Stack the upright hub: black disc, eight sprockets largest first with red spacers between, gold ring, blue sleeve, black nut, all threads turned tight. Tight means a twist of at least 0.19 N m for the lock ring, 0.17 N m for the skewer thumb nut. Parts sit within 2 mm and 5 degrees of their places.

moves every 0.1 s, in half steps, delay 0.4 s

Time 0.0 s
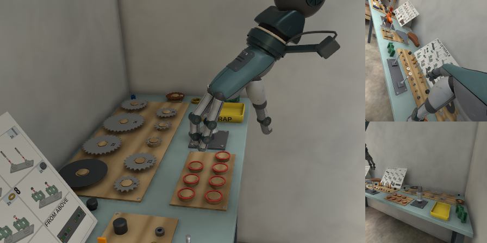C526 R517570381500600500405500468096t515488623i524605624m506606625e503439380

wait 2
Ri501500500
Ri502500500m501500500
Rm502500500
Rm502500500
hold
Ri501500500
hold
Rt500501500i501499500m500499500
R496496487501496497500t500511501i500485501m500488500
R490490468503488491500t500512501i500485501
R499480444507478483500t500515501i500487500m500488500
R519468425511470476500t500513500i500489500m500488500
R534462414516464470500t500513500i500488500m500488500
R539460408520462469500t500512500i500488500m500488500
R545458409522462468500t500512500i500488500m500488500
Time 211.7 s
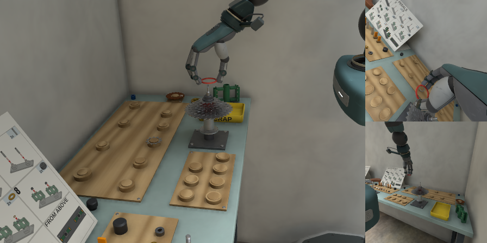C526 R512577474499600500400499508036t515520624i524572625m507572625e605463471

R501568531t501505500i499498500m500498500
R501558510i500498500
R502542506t500506499m500497499
R501522504t500505499
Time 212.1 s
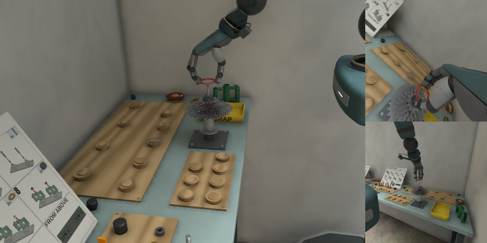C526 R513587493500600500403500525036t515520624i524571625m507572625e594466476

Rt500504499m500498499
Rt500503500i500498500
hold
hold
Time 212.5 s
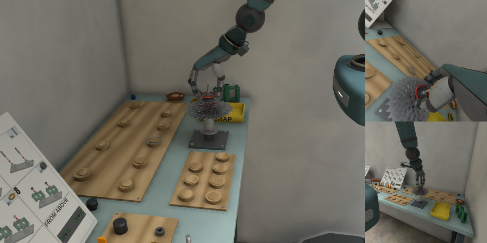C526 R513596494500600500403500525037t516520625i524572626m507572625e587468478

R500504500497504503500t500504499
R503506501495508506500t500503499i499499499
R503506501m500499500
R500504500
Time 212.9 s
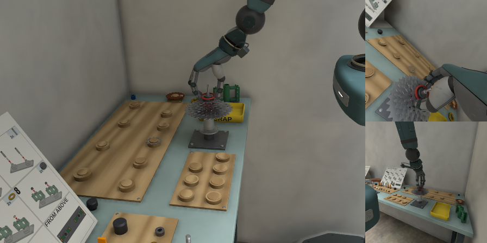C526 R513597494500600501403500525037t515520625i524572626m507572625e586469478

R500504500t500506500i500498500m500497500
R500504500t501510499i500495500m500495499
Rt501511498
Rt500509498
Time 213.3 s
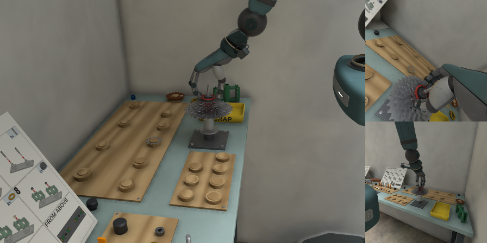C526 R513598494497600499404498529038t515520624i524572625m507572625e585469479

Rt500507499i499497499m500497499
Rt500505499i499498499
Rt500503500i499499500m500499500
Rt500501500i500499500
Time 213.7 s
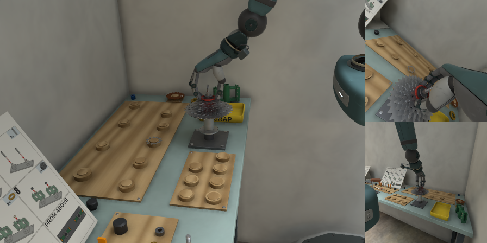C526 R513598494497600499404498529036t516520624i524571626m507572625e584469479

Rt500499500i501501500m500501500
Rt500497500i501503500m500503500
Rt500495500i500505500m500506500
Rt500493500i500509500m500508500
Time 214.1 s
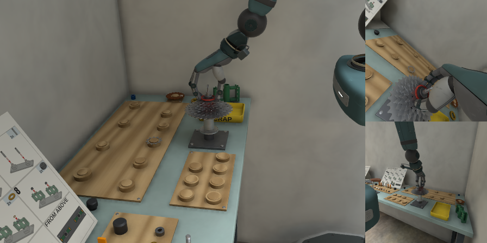C526 R513598494497600499404498529037t516520624i524572626m507572625e584469479

Rt500493500i499506500m500508501
Ri500503500m499506501
R500496500t500501500m500501500
R500484500m500498500
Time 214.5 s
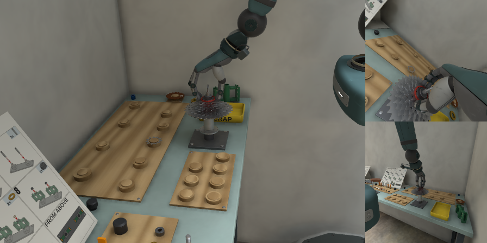C526 R513598494497600499404498529046t515515624i524577626m507577625e584469479

R500474500
R500478500
hold
hold
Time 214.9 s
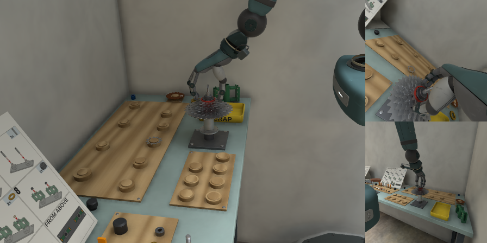C526 R513597494497600499404498529052t516513624i524580626m507581625e586469478

hold
R495478497t500495500i500505500m500505500
R486454494500498500500
R464440486500492500500
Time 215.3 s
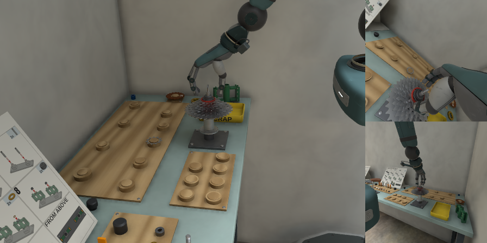C526 R513594494498600499404498529051t516514624i524580626m507579626e588468478

R441446479501490497500
R420482479501488497500
R412524481502490499500
R421562487500492500500
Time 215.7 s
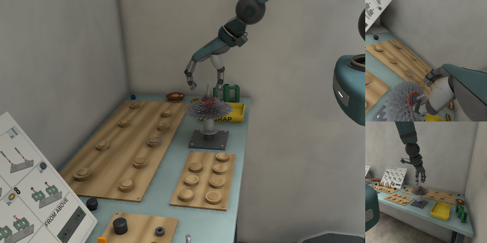C526 R509586493497600499404498526059t515510624i524584626m507584626e593466476

R432580492
R440588496501496502500
R442592497
R442594497500498500500
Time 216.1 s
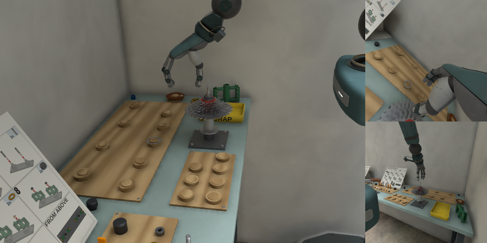C526 R494587489499600500402499520060t515509624i524585626m507584626e585469476

R444592496500498500500
R447588498501496502500
R453582498
R468568499
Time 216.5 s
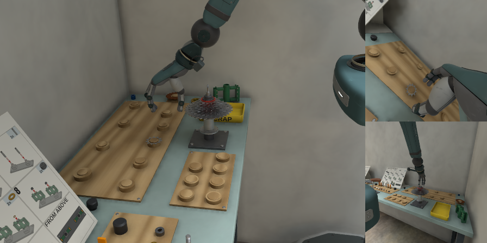C526 R480608488500600499401500517060t515509624i524585626m507584626e561485479

R485552500
R494532502
R493516504
R491506505
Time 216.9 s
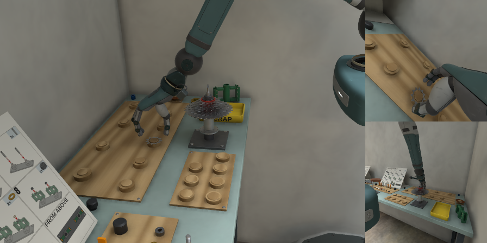C526 R470623488500600500401500515060t515509624i524585626m507584626e550496480

R489500505
R494498506
R500500506t499502500
R509500501500500500500t499504500
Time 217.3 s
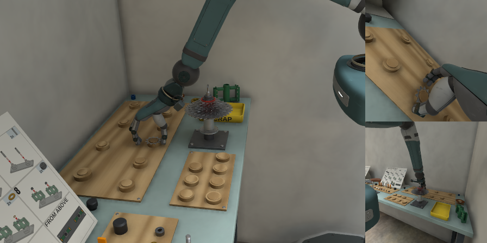C526 R468629488499600500401499515060t515509624i524585626m507584626e546503481

R515500500
R516498499t499503500
R513498502500502500500t500501500
R507498502t500499500
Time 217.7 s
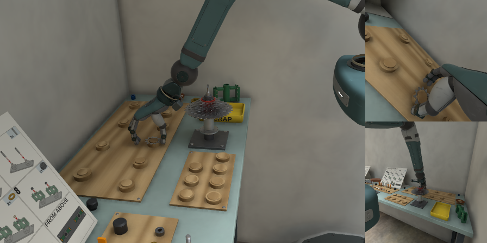C526 R468629489499600500401499515063t516507624i524585626m507584626e545504481

R503500501t500499500
hold
hold
Rt500510500i500489500m500495500
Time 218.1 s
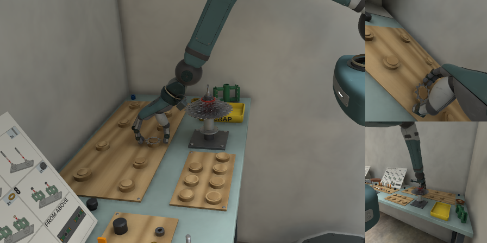C526 R471629489499600500401499516059t515510624i524585626m507584626e546502481

hold
Rt500504500i500495500m500495500
Ri500498500m500494500
Rm500494500
Rt500503499i499497499m500499499
Rt501505499i499497499
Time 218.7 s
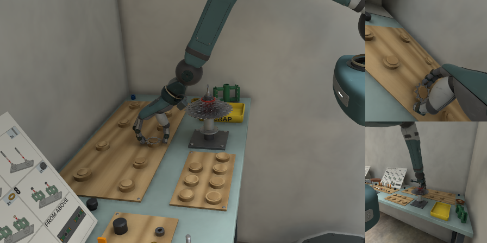C526 R471629490499600500401499516048t515516625i524577626m507581626e546502481

Rt501507499i499497499m500500499
R500498500t500505500m500498500
R500494500i500496500
R500488500
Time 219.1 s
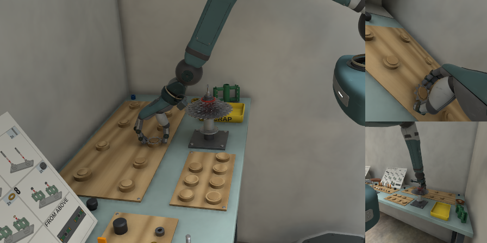C526 R471629490499600500401499516046t515514624i524575626m507576626e546502481

R502480499
R502482499
R500490500
hold
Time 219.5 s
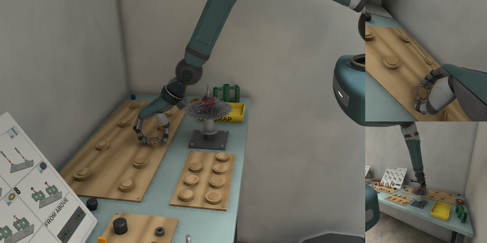C526 R471629490499600500401499516045t515516624i524575625m507577625e547502481

hold
hold
R509476501
R520450502
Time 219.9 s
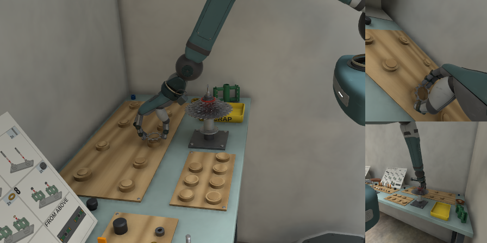C526 R471626489499600500401499516045t515516624i524575625m507576625e548499481

R528422504501502502500
R535408504
R539400505499502498500
R541396504499502498500
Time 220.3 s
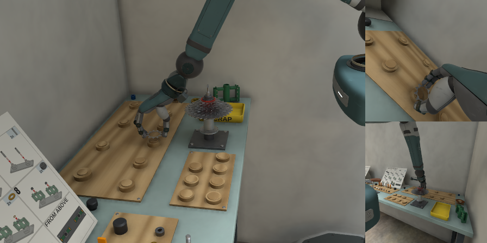C526 R472622490499600500401499516045t515516624i524575625m507576625e549498481

R541396504499504498500
R544398505
R552402507500504500500
R565414507500504500500
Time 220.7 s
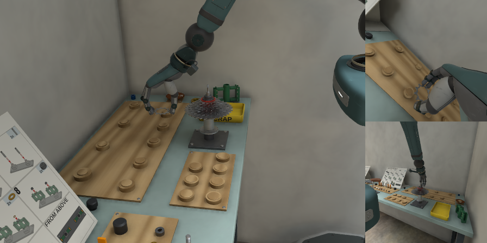C526 R480603490498600500402498518045t515516624i524575625m507576625e562484480

R580452509499506498500
R591496511499508498500
R590536512499508498500
R579558511499508498500
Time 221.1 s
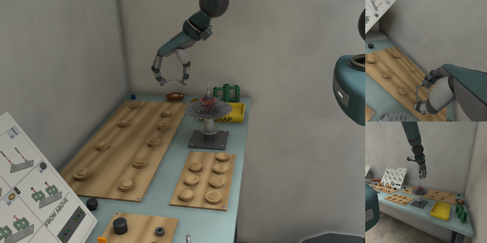C526 R492580492498600500402498521045t515516624i524575625m507576625e586468476

R549570508
R518570505
R503556501
R500538500
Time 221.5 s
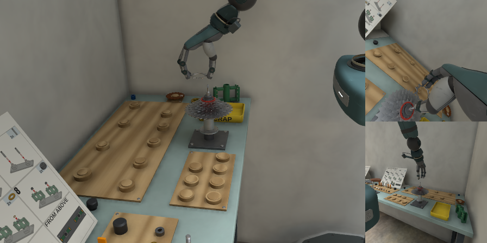C526 R508583493498600500403498525045t515516624i524575625m507576625e595465475

R502520499
hold
hold
hold
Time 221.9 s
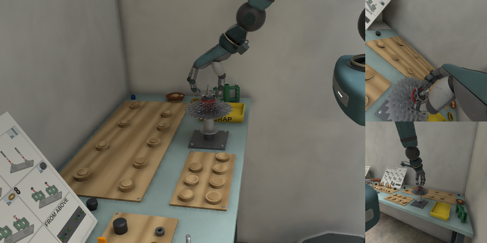C526 R513595494499600500404499527045t515516624i524575625m507576625e588468478

R499502503
R499504503500502500500
R500504500
R500504500
R500504500500500500500
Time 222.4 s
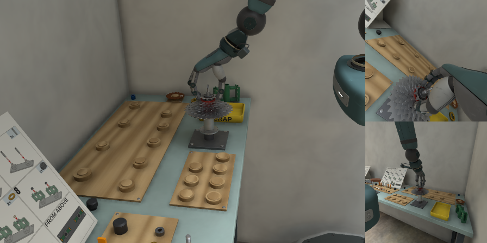C526 R513597494499600500404499527045t515516624i524575625m507576625e585469478

hold
hold
Rt500503500i500499500m499500500
Rt500501500i500501500m500500501
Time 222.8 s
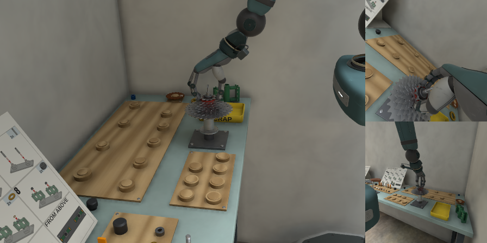C526 R513598494499600499404499527045t515516624i524575625m507576625e584469479

Rt500498500i500502500m500502500
Rt500496500i500504500m500505500
Rt500494500i500507500m500507500
Rt500497500
Rm500502500
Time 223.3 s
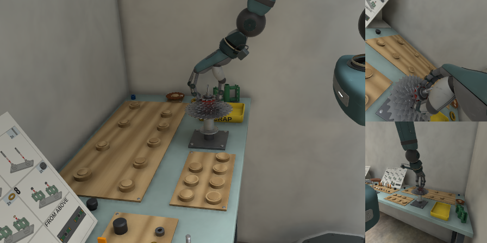C526 R513598494499600499404499527045t515515624i524575626m506576625e584469479

Ri500501500
R500492500t501501500
R500476500
R500474500
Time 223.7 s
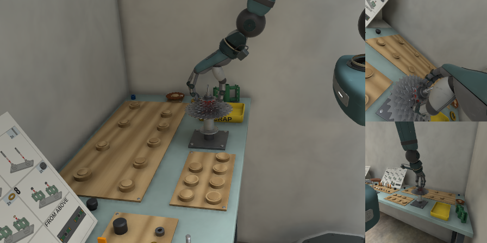C526 R513598494499600499404499527056t514511624i524581626m506582625e584470479

R500486500
hold
hold
R499496523498508501500t500495500i500505500m500505500
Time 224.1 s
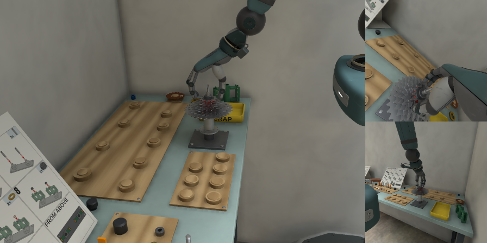C526 R513595494499600499404499527056t515511624i524582626m506582625e587468478

R496492549498516501500
R494492575499522503500
R493494592497526503500
R492500603497528503500t500499500
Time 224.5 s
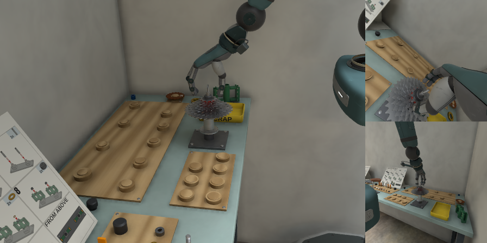C526 R513594494499600499404499528056t515511624i524583626m506582625e588468478

R494508609497528503500
R494518609497528505500
R496526608497526505500
R495534606499524504500
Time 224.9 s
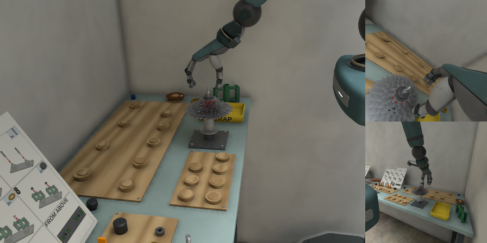C526 R511593508497600497409498541065t515507624i524587626m506587625e587469482

R496542602499524504500
R497550597499522504500
R496558594499520504500
R496566587499518504500
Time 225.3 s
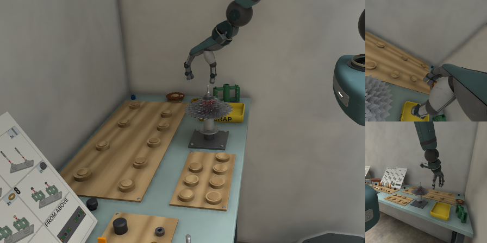C526 R509597532494600496421498561066t515506624i524587626m506587625e580475494

R496570583499516504500
R497570578499514504500
R499566570501512504500
R500552554501510504500
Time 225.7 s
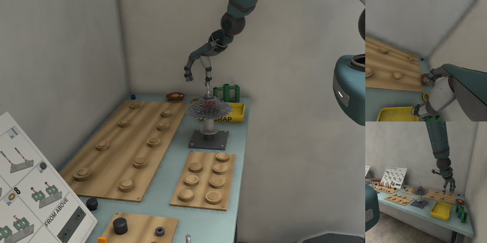C526 R508606549490599495430497571066t515506624i524587626m506587625e574482504

R499538538501508502500
R500520521
hold
hold
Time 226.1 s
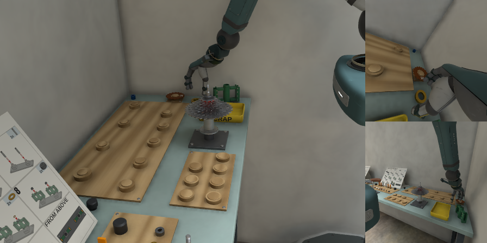C526 R506621565488599495438496578066t515506624i524587626m506587625e568496516

hold
R501512502t500512500i500489500m500488500
R501526502
R500528500t500511500i500489500m500488500
